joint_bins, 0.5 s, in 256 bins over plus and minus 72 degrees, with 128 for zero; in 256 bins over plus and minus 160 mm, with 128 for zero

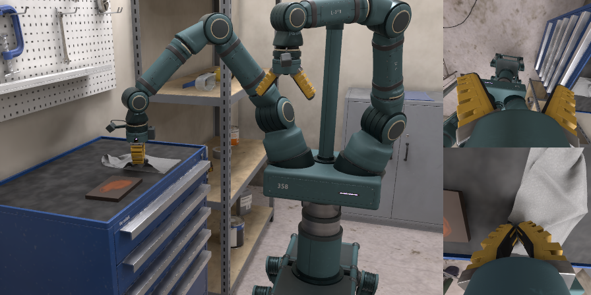R joints 20 18 -32 103 -11 47 26, 358 -560 148, -6 -3 -100, -93 -36 7, 0. L joints -42 28 0 82 -15 84 45, 459 -74 393, 0 0 -100, 0 -100 0, 87. Torso joints 112. Camera 1574 128 604, -91 -30 -29, -32 95 0

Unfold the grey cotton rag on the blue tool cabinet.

127 125 128 127 126 131 126 4 128 128 128 128 128 128 128 254 128
